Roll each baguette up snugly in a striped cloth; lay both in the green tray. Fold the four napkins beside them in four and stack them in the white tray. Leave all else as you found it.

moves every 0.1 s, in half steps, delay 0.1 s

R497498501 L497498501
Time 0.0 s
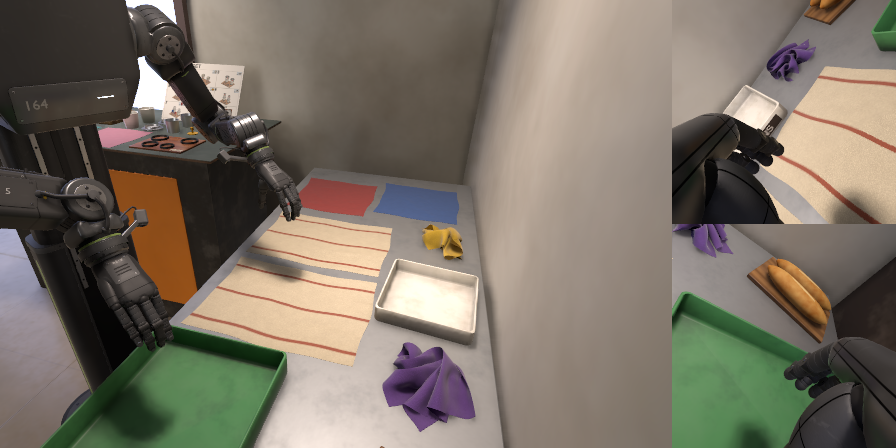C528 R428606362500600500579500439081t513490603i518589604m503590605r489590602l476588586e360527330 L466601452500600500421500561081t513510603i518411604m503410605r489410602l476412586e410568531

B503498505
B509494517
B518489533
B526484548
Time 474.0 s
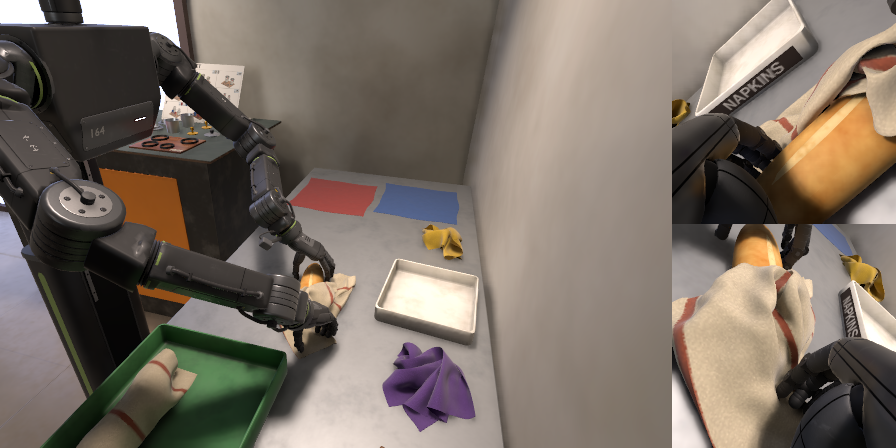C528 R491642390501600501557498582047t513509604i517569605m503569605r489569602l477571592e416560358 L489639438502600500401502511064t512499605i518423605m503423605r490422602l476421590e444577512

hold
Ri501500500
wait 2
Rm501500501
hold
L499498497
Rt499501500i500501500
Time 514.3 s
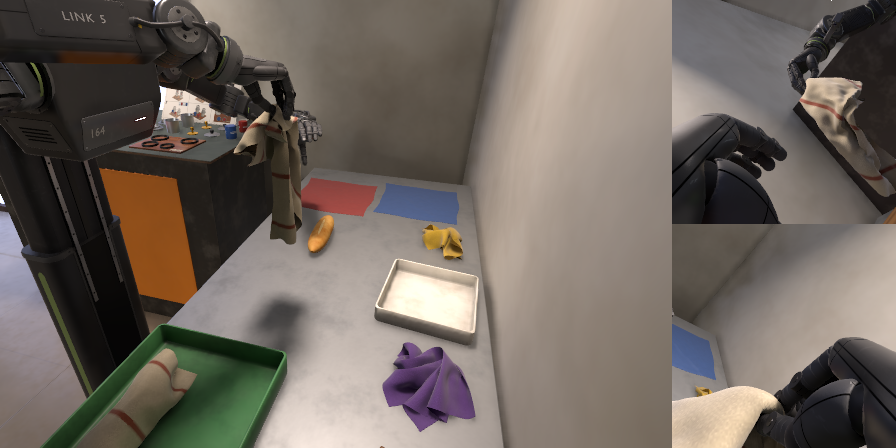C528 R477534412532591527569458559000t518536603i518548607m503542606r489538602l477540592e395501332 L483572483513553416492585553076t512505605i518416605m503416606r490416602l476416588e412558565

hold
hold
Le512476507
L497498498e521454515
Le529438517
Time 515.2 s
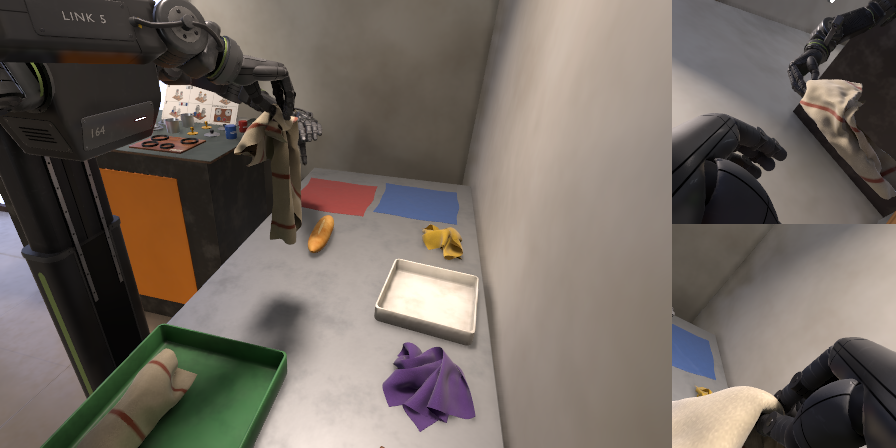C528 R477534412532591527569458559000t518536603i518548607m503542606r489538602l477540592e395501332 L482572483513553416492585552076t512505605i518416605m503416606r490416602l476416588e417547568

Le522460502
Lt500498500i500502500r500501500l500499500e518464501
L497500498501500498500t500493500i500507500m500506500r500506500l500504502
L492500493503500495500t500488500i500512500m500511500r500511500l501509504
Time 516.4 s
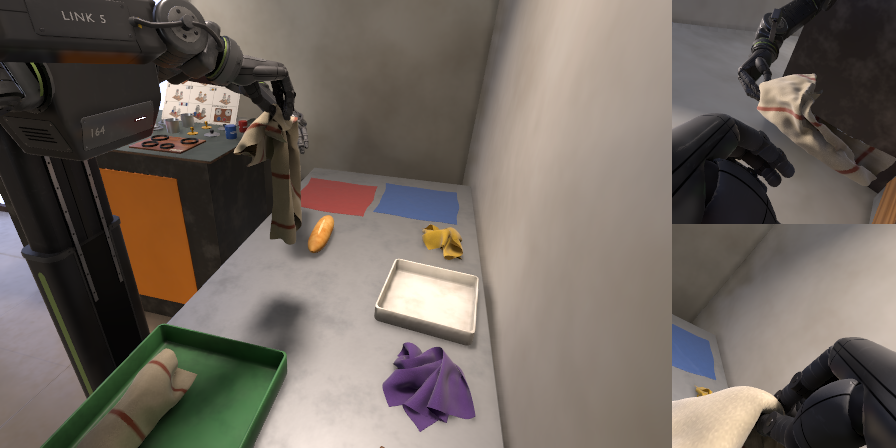C528 R477534412532591527569458559000t518536603i518548607m503542606r489538602l477540592e395501332 L476575471530560426512575565039t513486604i518435605m504433606r490434602l477433592e421539569

L460514437522498459500t500501500i500499500m500502500
L460514437522498459500i500497500
L460514437523498460500t499508501
L462512438523498460500i500499500
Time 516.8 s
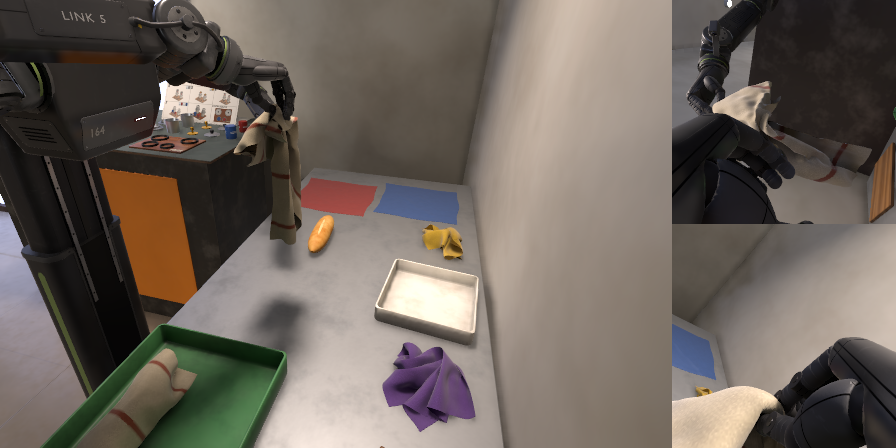C528 R477534412532591527569458559000t518536603i518548607m503542606r489538602l477540592e395501332 L471578460545560434527561574036t513484604i518436605m504435605r490434602l477434592e422542567

L463512436523498460500
L463512436522498459500
L461514435522498459500
L460514437521498461500
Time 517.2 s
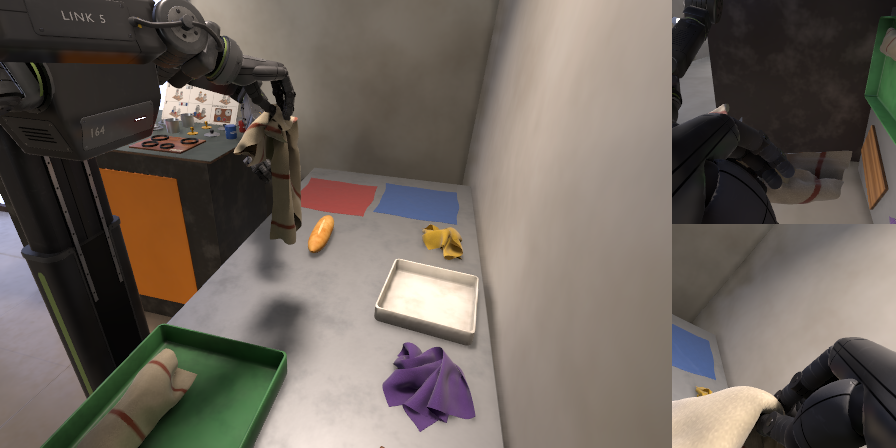C528 R477534412532591527569458559000t518536603i518548607m503542606r489538602l477540592e395501332 L465580450560556443538543582038t512486604i518435605m504435605r490434602l477434592e427546564

L460514437523498460500
L462516438523498460500
L464516439522498462500
L467518439521498464500
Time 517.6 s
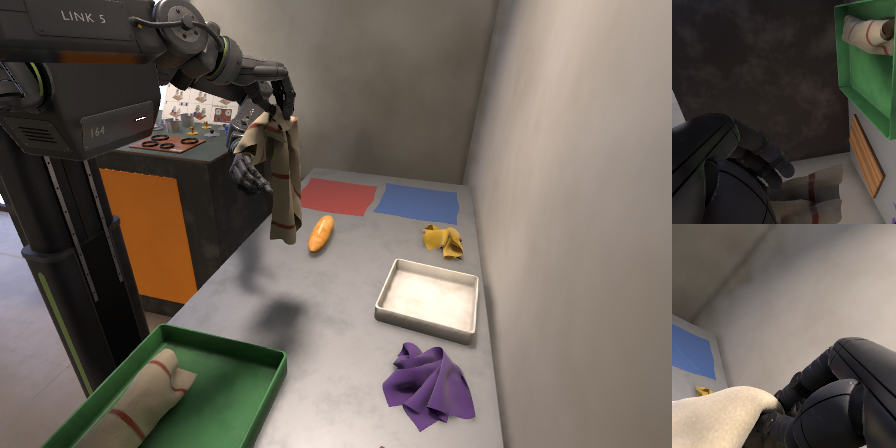C528 R477534412532591527569458559000t518536603i518548607m503542606r489538602l477540592e395501332 L460583439573548451544522587038t512486604i518435605m504435605r490434602l477434592e436550555

L473516440521498468500
L481516442518500473500
L492516447512500479500
L504516449508500486500
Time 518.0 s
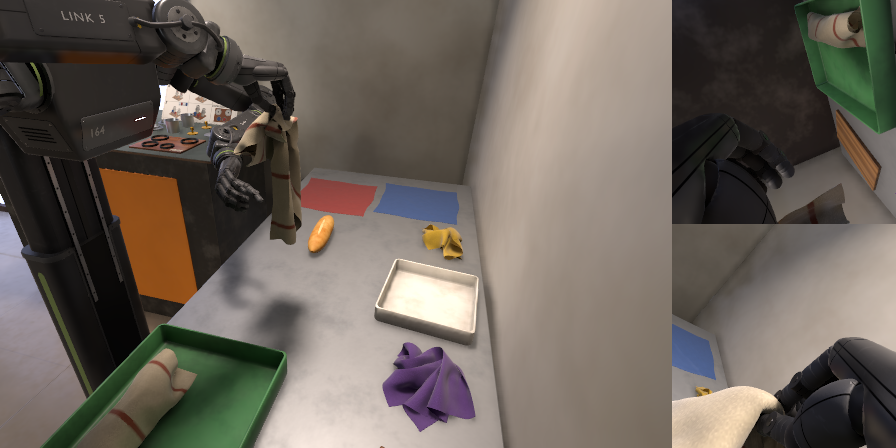C528 R477534412532591527569458559000t518536603i518548607m503542606r489538602l477540592e395501332 L457586430581539456546504589038t512486604i518435605m504435605r490434602l477434592e444557543

L514514453
L519512456
L518512462
L517510468
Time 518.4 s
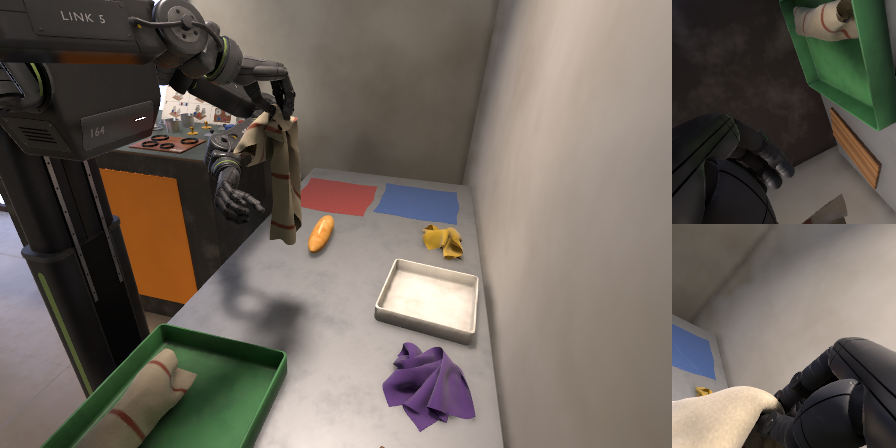C528 R477534412532591527569458559000t518536603i518548607m503542606r489538602l477540592e395501332 L459588421583536457546500589038t512486604i518435605m504435605r490434602l477434592e448561534

L513506478
L509504484
hold
L500500496
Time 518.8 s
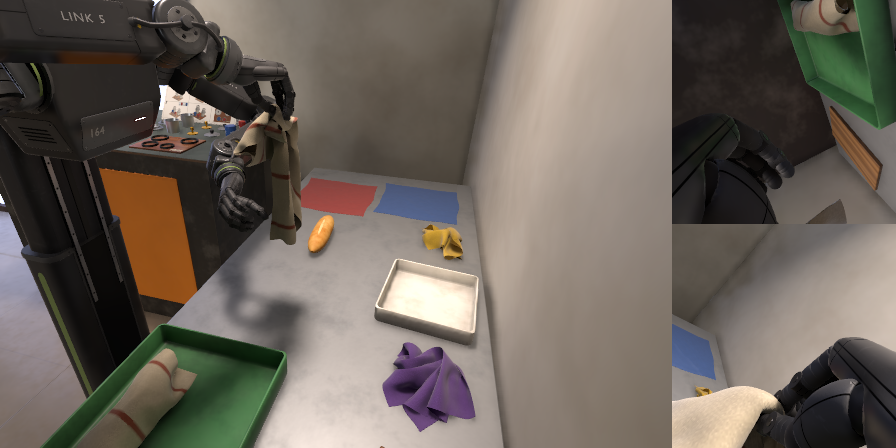C528 R477534412532591527569458559000t518536603i518548607m503542606r489538602l477540592e395501332 L462590417583537457546500589038t512486604i518435605m504435605r490434602l477434592e450562529

hold
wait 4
L498500503
hold
hold
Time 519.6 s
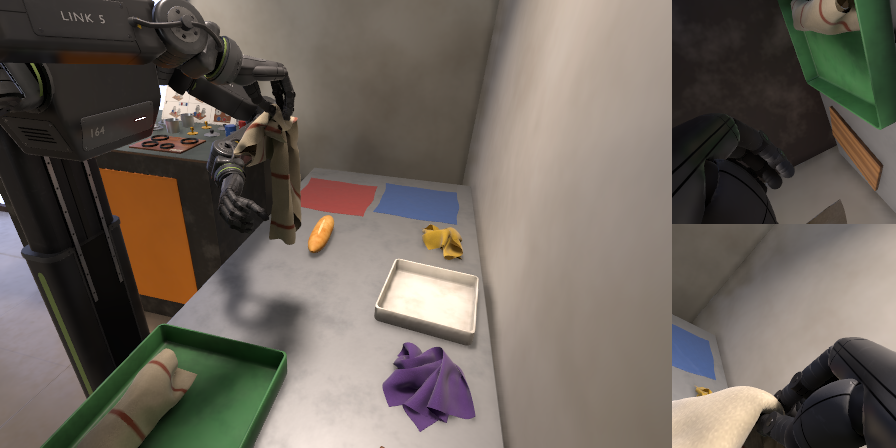C528 R477534412532591527569458559000t518536603i518548607m503542606r489538602l477540592e395501332 L462590417583537457546500589038t512486604i518435605m504435605r490434602l477434592e450562529

hold
L503500499
L506502497
L513506494
L519508491
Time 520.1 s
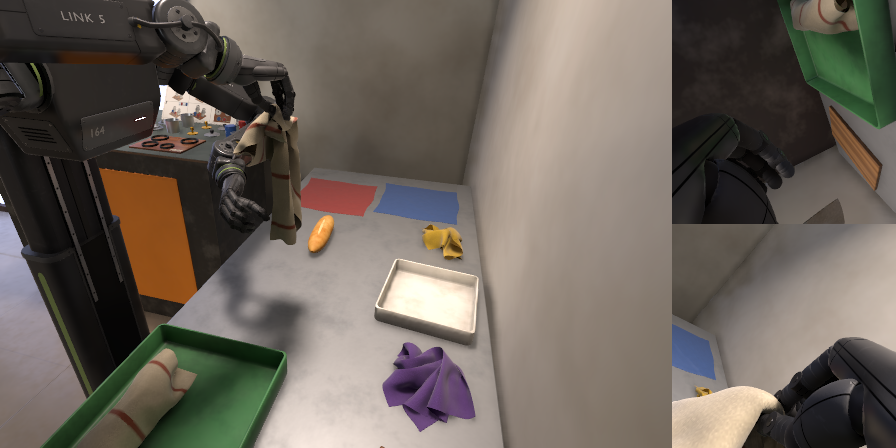C528 R477534412532591527569458559000t518536603i518548607m503542606r489538602l477540592e395501332 L462590417583537457546500589038t512486604i518435605m504435605r490434602l477434592e450562529

L526510487
L530512485
L528512484
L527512486
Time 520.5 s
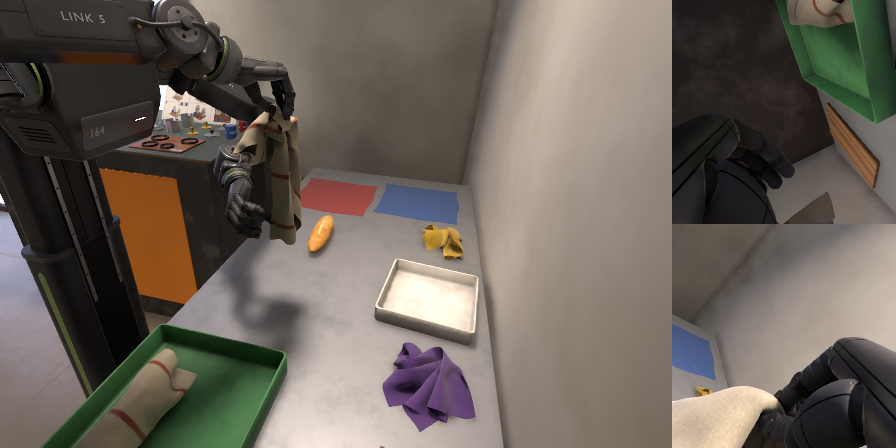C528 R477534412532591527569458559000t518536603i518548607m503542606r489538602l477540592e395501332 L467592415583537457546500589038t512486604i518435605m504435605r490434602l477434592e451563527

L520508489
L515506495
L506502497
hold
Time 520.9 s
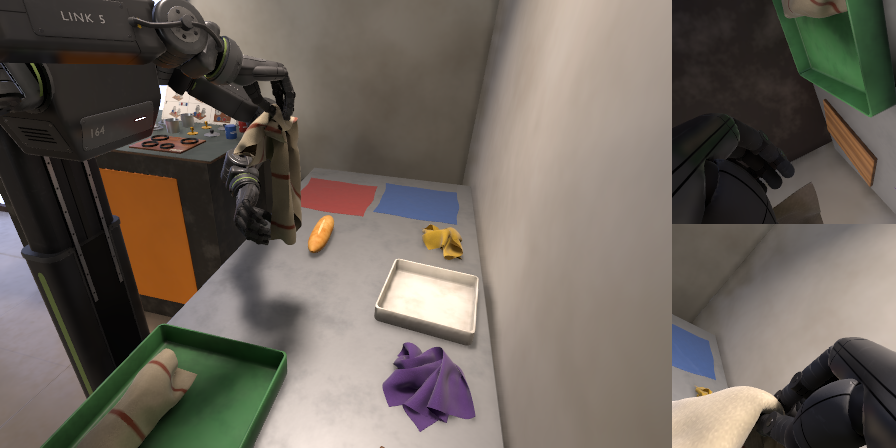C528 R477534412532591527569458559000t518536603i518548607m503542606r489538602l477540592e395501332 L471594413583537457546500589038t512486604i518435605m504435605r490434602l477434592e451563525

hold
hold
Lt500495500i500505500m500505500r500505500l500505500
hold
Lt500495500i500505500m500505500r500506500l500505500
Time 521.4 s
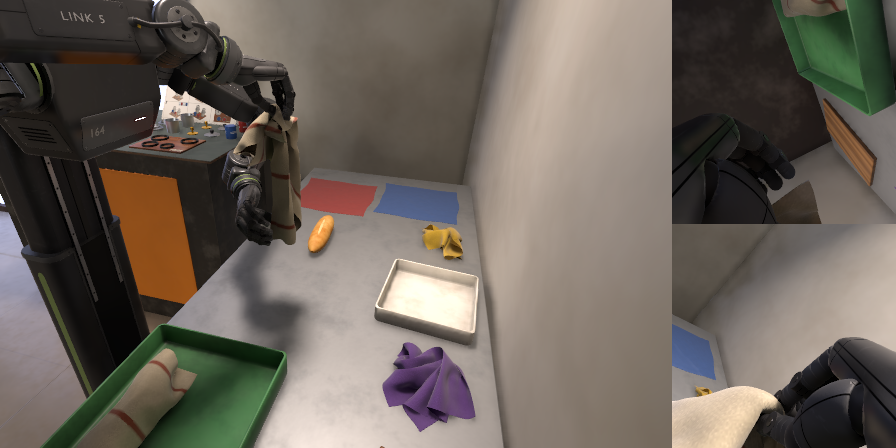C528 R477534412532591527569458559000t518536603i518548607m503542606r489538602l477540592e395501332 L471594412583537457546500589033t512484604i518438605m504438605r490437603l477436592e451563524

Lt500496500i500504500m500505500r500506500l500505500
Lt500497500i500504500m500505500r500506500l500505500
Lt500496500i500505500m500505500r500506500l500505500
Lt500496500i500505500m500506500r500506500l500505500
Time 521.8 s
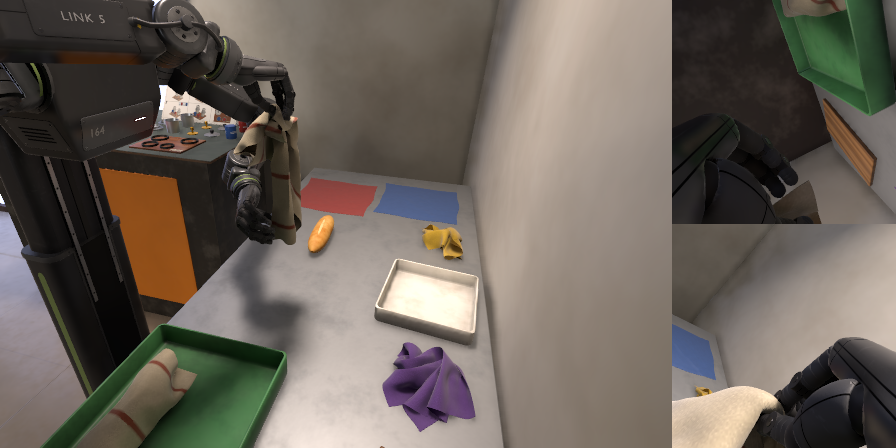C528 R477534412532591527569458559000t518536603i518548607m503542606r489538602l477540592e395501332 L471594412583537457546500589023t513479604i518444605m504444605r490444603l477443592e451563524

Lt500496500i500505500m500506500r500506500l500505500
Lt500496500i500505500m500506500r500506500l500505500
Lt500496500i500505500m500506500r500506500l500505500
Lt500496500i500505500m500506500r500506499l500505500
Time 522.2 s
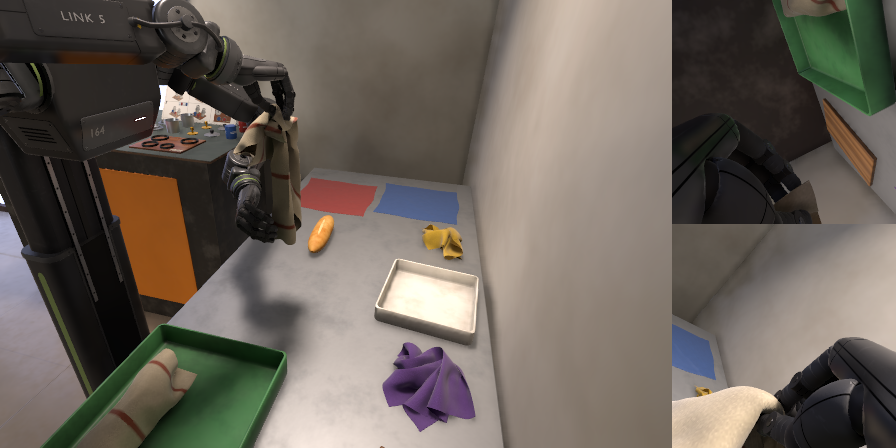C528 R477534412532591527569458559000t518536603i518548607m503542606r489538602l477540592e395501332 L471594412583537457546500589011t513474604i518450605m504452606r490452603l477449592e451563524

Lt500495500i500505500m500506500r500505499l500505500
Lt500495500i500505500m500506499r500505500l500505500
Lt500495500i500506499m500506499r500505500l500505500
Lt500495500i500506499l500506500
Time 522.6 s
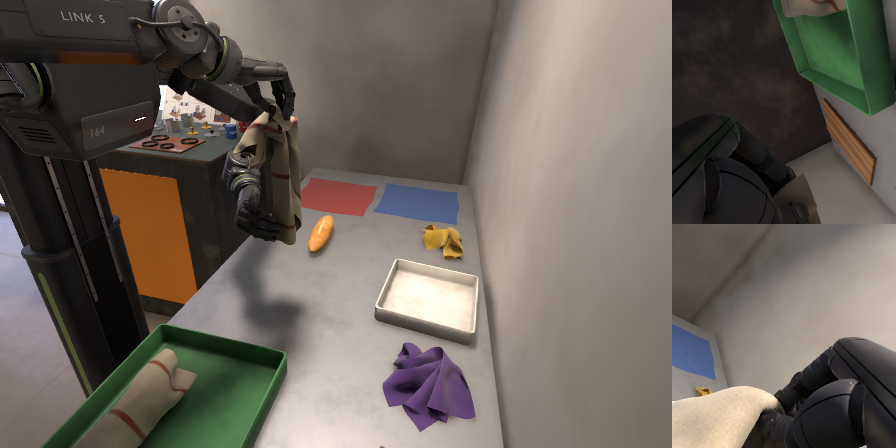C528 R477534412532591527569458559000t518536603i518548607m503542606r489538602l477540592e395501332 L471594412583537457546500589000t513469605i518456606m504459605r490459602l476455592e451563524

Lt500494500
Lt500493499i500505498
Lt501485495i499507497m500506497
Lt502474488i498513494m501509495
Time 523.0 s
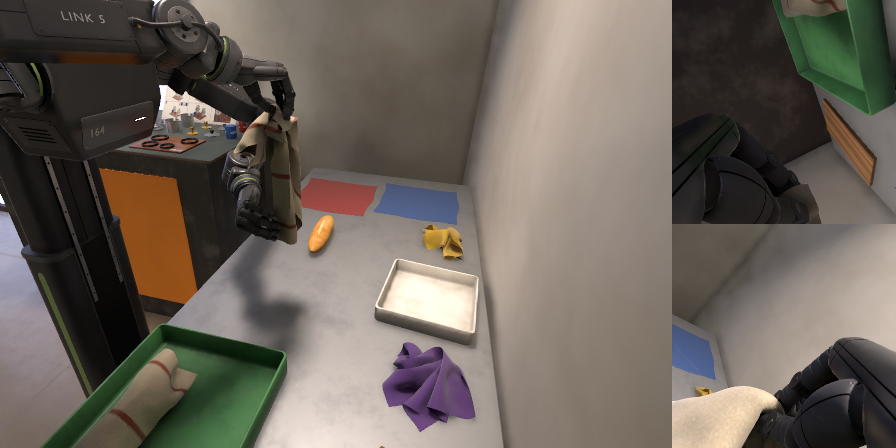C528 R477534412532591527569458559000t518536603i518548607m503542606r489538602l477540592e395501332 L471594412583537457546500589000t513469606i519457606m503459606r490461602l476460592e451563524

Lt504467483i497518492m502511494
hold
Li498518491
hold
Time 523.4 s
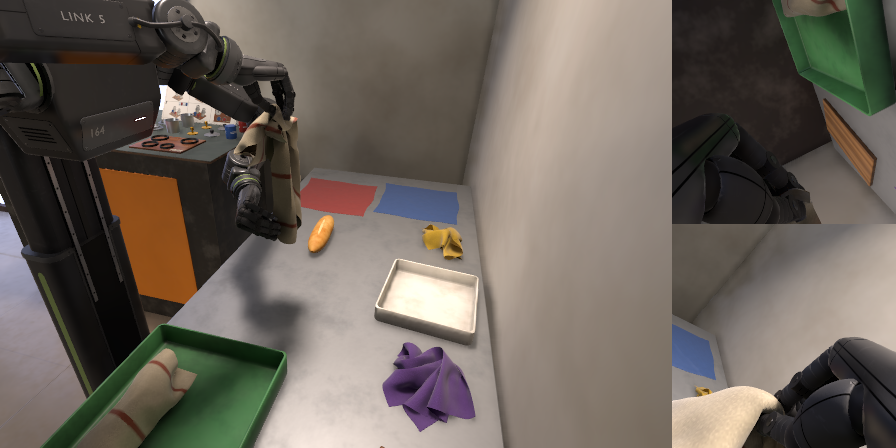C528 R477534412532591527569458559000t518536603i518548607m503542606r489538602l477540592e395501332 L471594412583537457546500589000t512466605i518458605m502461606r490462602l476460592e451563524

hold
hold
Li497517492
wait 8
R497504498 L500496507502500501500
R497508494 L504490514504500505500
R494518487 L508482526506500510500
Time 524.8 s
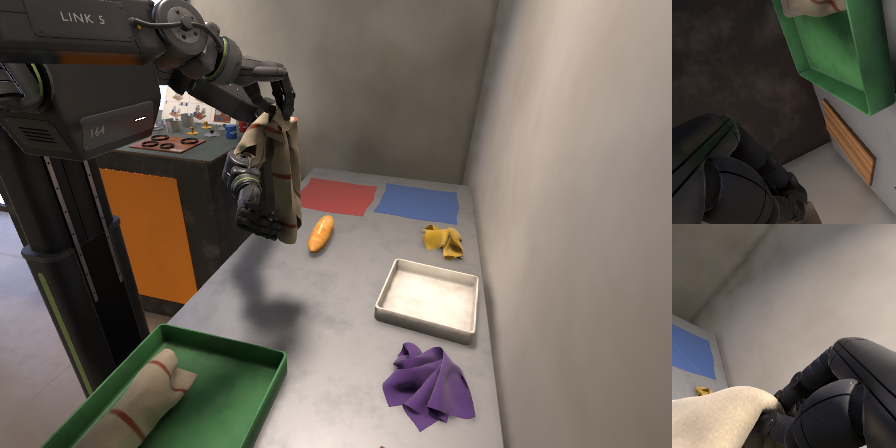C528 R477534411532591527569458559000t518536603i518548607m503542606r489538602l477540592e395501332 L471594413582537457546500589000t511466605i518458605m502460606r490462602l476460592e451563525

R492526479 L514474539507498516500
R489536471 L520466553510498522500
R487544462 L524458565514498527500
R485552459 L529452573518500532500
